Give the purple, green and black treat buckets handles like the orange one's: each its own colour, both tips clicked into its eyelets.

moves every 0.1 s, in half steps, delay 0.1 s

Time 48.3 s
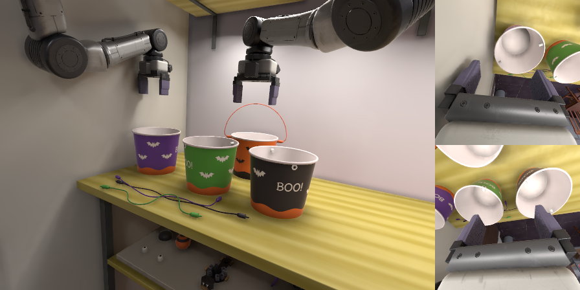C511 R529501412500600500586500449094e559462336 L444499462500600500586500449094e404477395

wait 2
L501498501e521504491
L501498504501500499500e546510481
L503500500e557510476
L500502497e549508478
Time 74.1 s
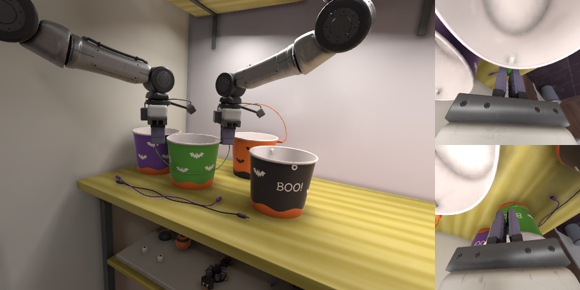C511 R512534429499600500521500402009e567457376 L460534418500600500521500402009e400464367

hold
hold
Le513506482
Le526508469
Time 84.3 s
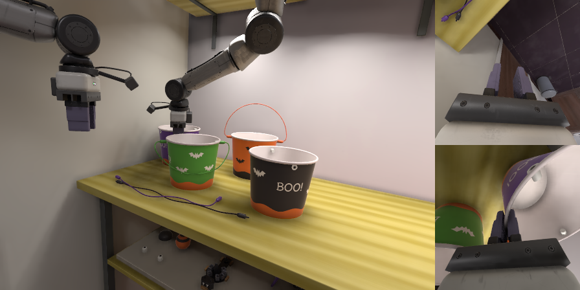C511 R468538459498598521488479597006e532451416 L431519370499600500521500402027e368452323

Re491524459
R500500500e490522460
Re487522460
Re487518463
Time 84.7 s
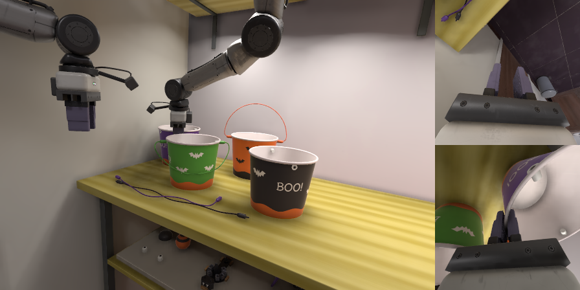C511 R468538459498598521488479597006e530455409 L431519370499600500521500402027e368452323

hold
hold
hold
hold
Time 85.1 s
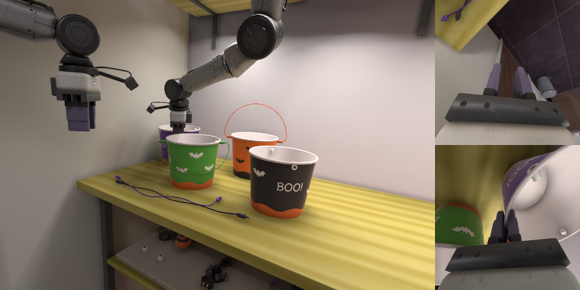C511 R468538459498598521488479597006e528458404 L431519370499600500521500402027e368452323

hold
R500500500499500501520
hold
hold
hold
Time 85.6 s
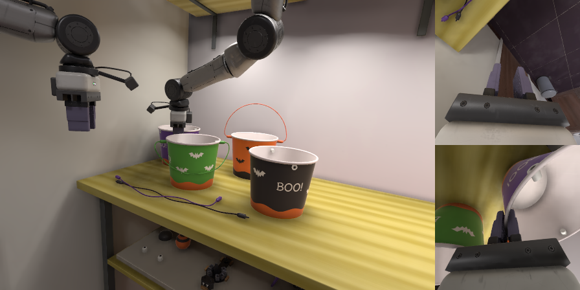C511 R468538459497598521488479597006e528458404 L431519370499600500521500402027e368452323

hold
hold
hold
hold
R500496500 L500500500500498500500
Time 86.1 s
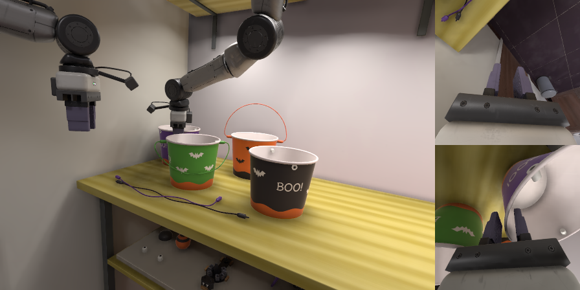C511 R468538459497598521488479597026e528458404 L431519370499600500521500402027e368452323

R500488500 L500500500500494500500
R501466499 L500500500500480500500
R504436499 L500500500500462500500
R521420488500494500500 L490500507500438500500
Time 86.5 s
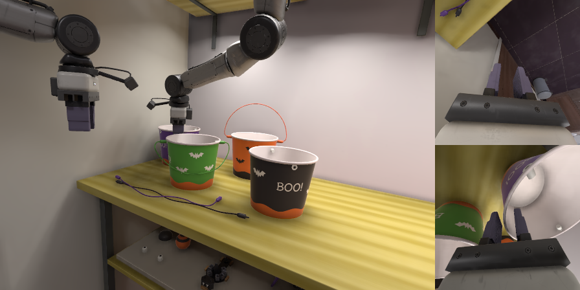C511 R468535459497598521488479597026e530458404 L431519370499600500527500404027e369452322

R552424467497482500500 L473502521500416500500
R582448441493472498500 L458502534500404500500
R596476421492464497500 L455500549500406500500
R594496407492460497500 L458500560500412500500
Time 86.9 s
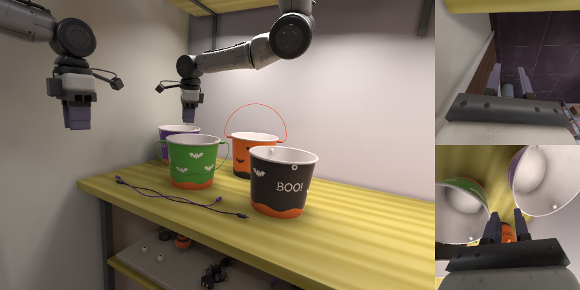C511 R480519450495598517475482595026e547456402 L425519375500600499579500439027e374453315

R588502399492460497500 L465500567501416501500
R580502390490460496500 L476500576501420501500
R570502383492458494500 L488500583501422501500
R556502377492456494500 L501500588501422501500
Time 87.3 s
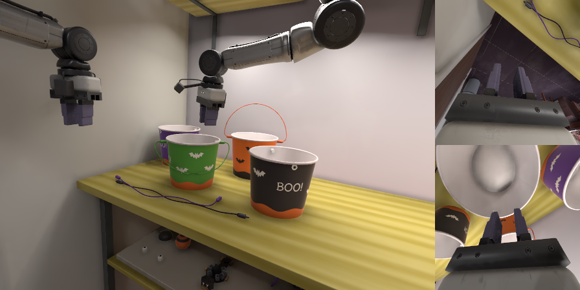C511 R498519429494599510448488584026e570451393 L418519390500600499600500495027e385457315

R544504372492456494500 L515502591500422500500
R530518375492456494500 L529518588500426500500
R515544380493458493500 L538544586501432501500
R505574398493464493500 L542574570501442501500
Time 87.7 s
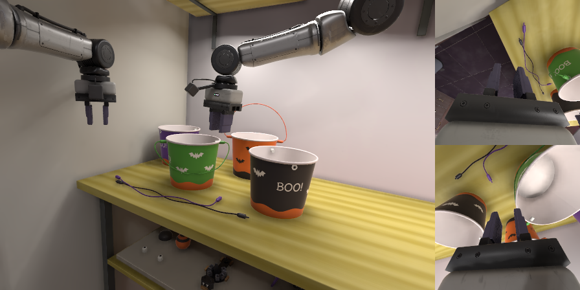C511 R506522403496600503423495564026e582446385 L422522408500600499588500548027e404464327

R497598422494472494500 L540598553501454501500
R494610450497480497500 L529608536501468501500
R495606474 L515606519
R499590490 L506592506501496499500
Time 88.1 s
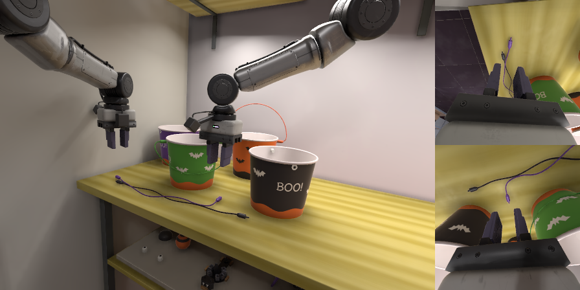C511 R506539389499600500413499550026e576451380 L429539418500600499570501571027e419466342

R499568499500500500500 L500570500
R500544500 L499544499
R500524500 L497524500501500501500
R500510500 L500510500
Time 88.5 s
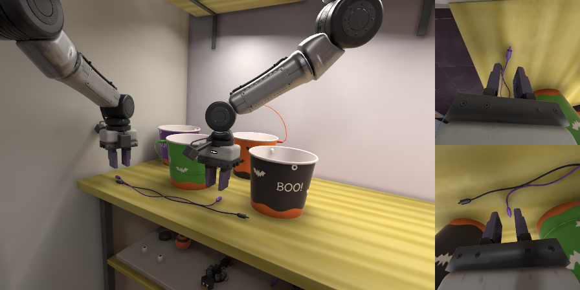C511 R506555388499600500413500549026e568456378 L430555419500600500569500572027e420466350

hold
L500500500
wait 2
R500504500 L499504501
R500512500500498500500 L496512504
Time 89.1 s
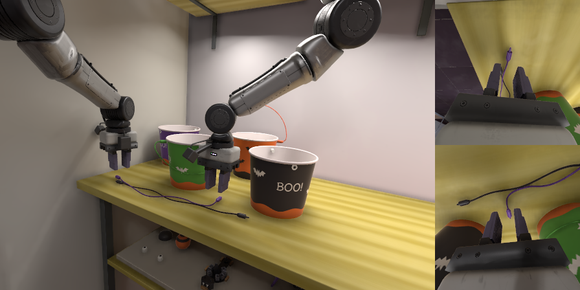C511 R506556388499600500413499549026e567456378 L430556419500600500569500573027e420466350

R500520500501496499500 L490520510
R501524501501496499500 L487524512
R499528501 L487528512
R499530501499498499500 L493530507
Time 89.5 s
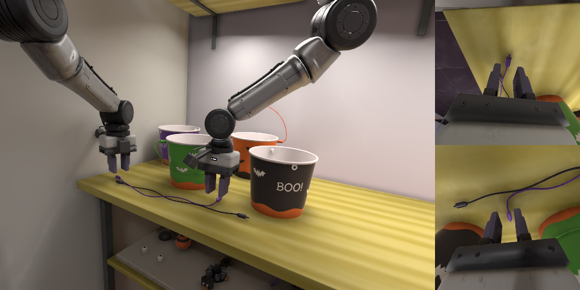C511 R506559388500600500412500547026e565457378 L428559420500600500569500573027e419466355

R500528500 L500530500
R500522500500498500500 L509524492
R503514500 L514514486
L516504485
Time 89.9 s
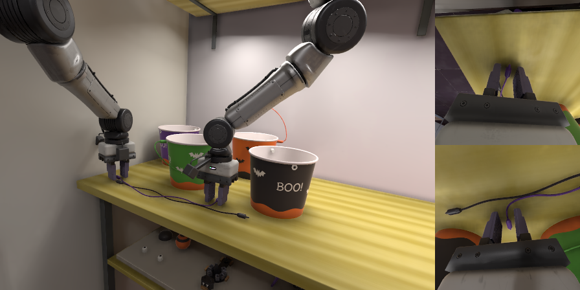C511 R506565388500600500411501546026e560459379 L427565421500600500569500573027e419465360

R500502500 L510502490
R500502500 L506502497
R499502501 L501502501
hold
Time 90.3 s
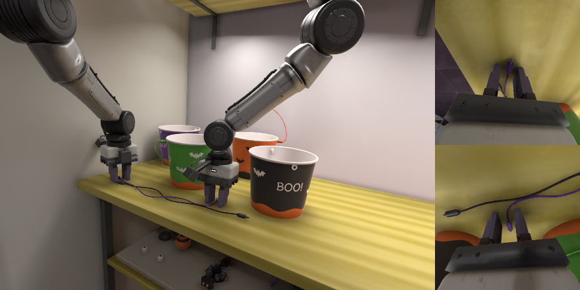C511 R506566388500600500411500546026e560459379 L430566419500600500569500573027e420465359

hold
hold
hold
hold
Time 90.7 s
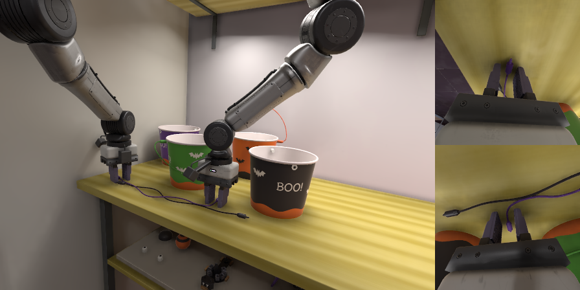C511 R506566388500600500411500546026e560459379 L430566419500600500569500573027e420465359

R500500500500500500474 L500502500500500500473
hold
hold
hold
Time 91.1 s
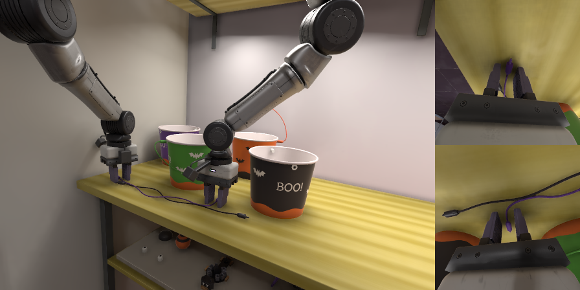C511 R506566388500600500411500546024e560459379 L430566419500600500569500573027e420465359

hold
hold
hold
hold
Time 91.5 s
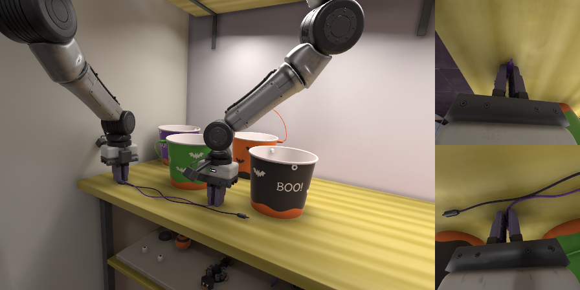C511 R506566388500600500411500546009e560459379 L430566419500600500569500572009e420465359

L499500499
R500494500 L499494499
R500484500 L499484499
R500454500 L501456501
R500424500 L501424501
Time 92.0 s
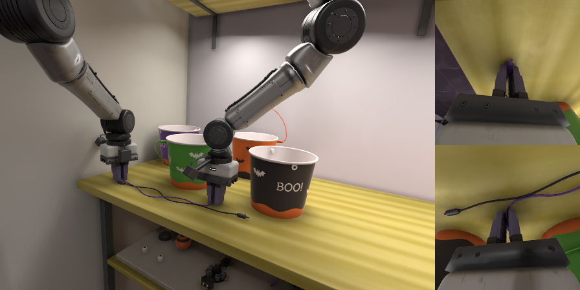C511 R506565388500600500411500546009e561459379 L430565419500600500569500573009e420465357

R503396500 L500394500e494502433
R500378500e565464499 L500376500e494500436
R499368501500504500500 L499368499500502500500
R498366504499508499500 L499368499497504500500
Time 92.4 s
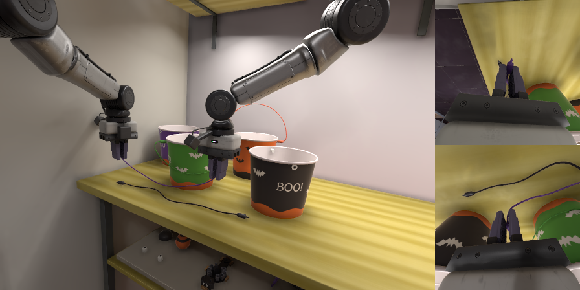C511 R506548388500600500411500546009e573453379 L430548419500600500569500573009e419466344

R498372521499530499500 L492372494497516503500
R493380542497560497500 L485378493496530504500
R490400559494584494500 L481400485494540506500
R487424570494598494500 L481424485494546506500
